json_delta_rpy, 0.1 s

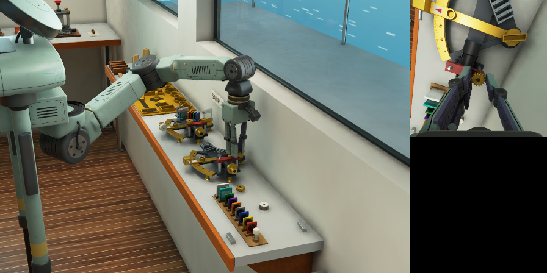R 696 -183 97, 0 1 -100, 97 23 0, 24. Base. Camera -28 -1547 776, 38 84 -38, 91 -41 1

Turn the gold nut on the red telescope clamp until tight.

{"arm": {"position": {"x": -0.1, "y": -0.5, "z": -0.1}, "rotation": {"roll": -0.1, "pitch": 0.1, "yaw": -12.6}, "grip": 0.13}}
